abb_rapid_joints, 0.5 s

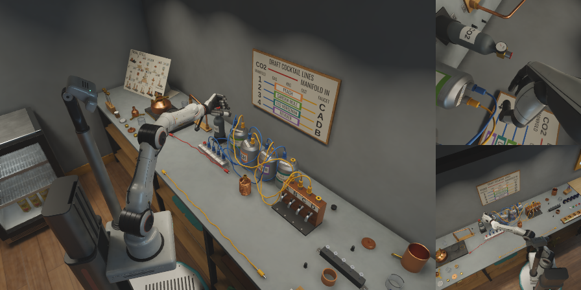R joints -60 35 77 -112 28 27, 623 670 1101, 95 -4 -31, 5 100 1, 15, tips 24 41 154, 24 93 157, 9 62 105, -14 57 93, -31 55 85. Torso joints 465. Base. Camera 301 -844 2029, 12 78 -61, 98 -19 -6
MoveAbsJ [-59.6,35.3,76.6,-112.4,27.8,27.1], vmax, fine, tool0;
g_MoveTo 15.5;
Set_thumb [24.3,40.6,154.3];
Set_index [24.2,92.9,156.6];
Set_middle [8.9,61.8,105.0];
Set_ring [-13.8,56.9,93.3];
Set_little [-30.6,55.2,85.0];
Set_torso [464.9];
Set_base [0.0,0.0,0.0];

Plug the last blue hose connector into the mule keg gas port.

MoveAbsJ [-58.1,40.2,76.8,-125.2,28.6,39.9], vmax, fine, tool0;
g_MoveTo 10.3;
Set_thumb [24.8,43.8,153.5];
Set_index [24.9,87.2,155.1];
Set_middle [8.9,61.8,105.7];
Set_ring [-13.8,57.0,92.9];
Set_little [-30.0,55.2,84.1];
Set_base [0.1,-0.1,0.0];
